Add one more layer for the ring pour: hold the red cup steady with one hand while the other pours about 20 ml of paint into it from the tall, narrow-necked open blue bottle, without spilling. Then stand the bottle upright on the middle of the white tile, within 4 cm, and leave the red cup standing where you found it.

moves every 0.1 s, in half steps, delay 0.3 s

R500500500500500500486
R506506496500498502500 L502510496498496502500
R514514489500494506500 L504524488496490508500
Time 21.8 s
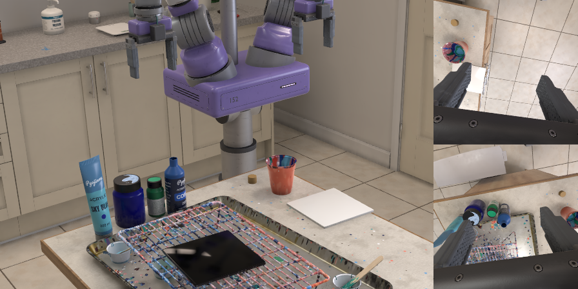C522 R459623674500600500583500556094e458546747 L561623711500600500583500556093e570550784

R531528479500488512500 L507552476495480518500
R549546466501482520500 L511582460491468530500
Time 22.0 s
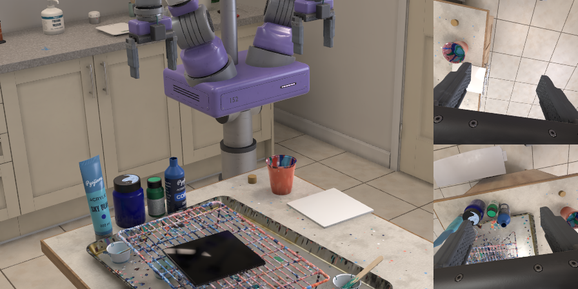C522 R459623674500600500583500556093e458546747 L561623711500600500583500556093e570550784

R558558458501476528500 L510598452491458538500
R560562456503474530500 L508598452492456542500
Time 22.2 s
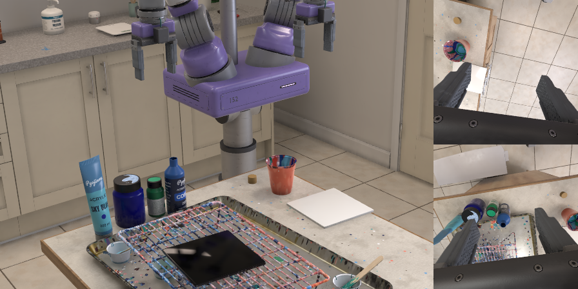C522 R461625673497600500581503558080e459546745 L562626709496600498580505560093e571551783

R558562458505472532500 L504590456494458544500
R554562458507470534500 L500584458498458546500
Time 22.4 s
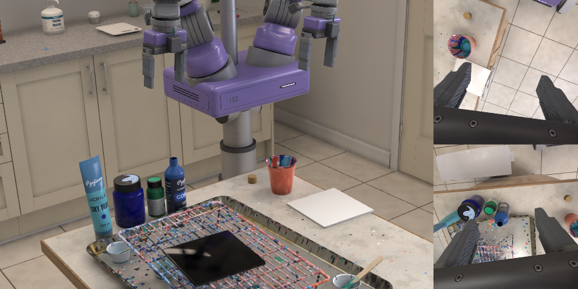C522 R467631669488599500576509565080e460548740 L563636704484598493570516570093e574554780

R550562458509468534500 L499578460500460548500
R545562460511468536500 L499572462504462548500
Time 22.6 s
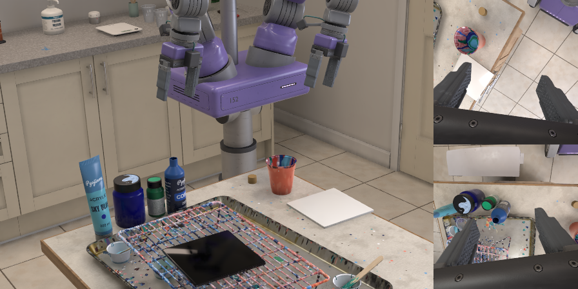C522 R473638664477597500567516572080e464552732 L564647699470595487554528580093e580559776

R537558465513470538500 L495564464506464550500
R531554467515470539500 L491558466508466550500
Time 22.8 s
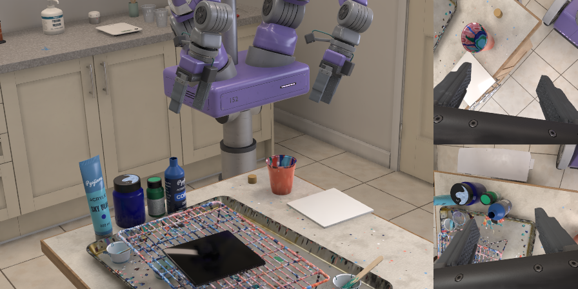C522 R479644659464593500556522580080e471557724 L563656695457588482535535587093e586566772

R521550471517472539500 L487552470512468552500
R515548475519472537500 L485546473514470552500
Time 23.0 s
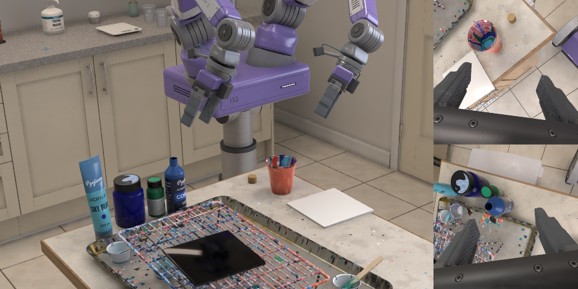C522 R484651655452588499543524587080e478564716 L563663691444580476516538591093e593574769

R505544480521474537500 L483540477514472552500
R497538484523476539500 L481534479516476553500
